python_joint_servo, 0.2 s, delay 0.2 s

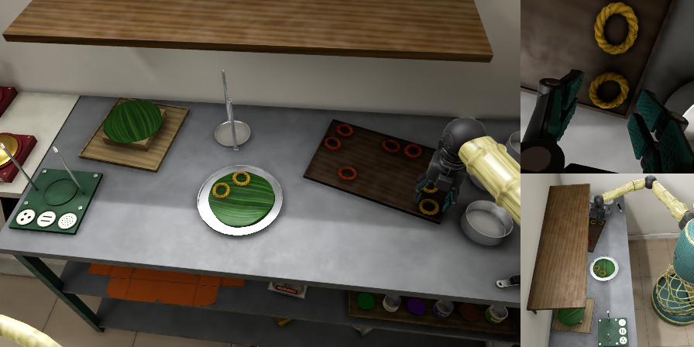R joints 103 65 72 89 -84 -84 41, 772 -532 60, 1 0 -100, -32 -95 -1, 63. Torso joints 516. Base. Camera 106 -189 958, 61 10 -78, 12 -99 -4
arm.servo_j([1.805, 1.141, 1.265, 1.550, -1.473, -1.473, 0.717])
arm.gripper.move(0.063)
torso.move(0.516)
base.move(0.000, 0.000, 0.000)

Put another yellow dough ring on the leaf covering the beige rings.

arm.servo_j([1.790, 1.142, 1.248, 1.550, -1.480, -1.441, 0.715])
